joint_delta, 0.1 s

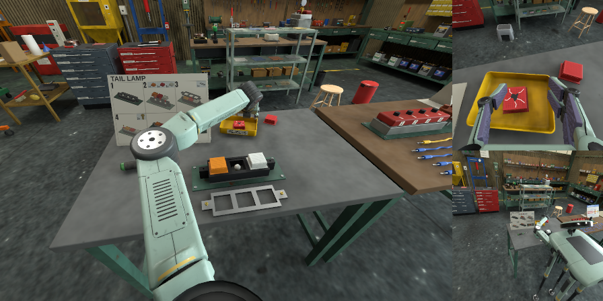R joints -24 98 88 78 117 60 -50, 980 -192 89, 72 -15 -68, -21 -98 -1, 75. Torso joints 615. Base. Head -7 40. Camera 240 -10 494, 76 -9 -64, -11 -99 0

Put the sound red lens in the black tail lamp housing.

R568491485409450466615500
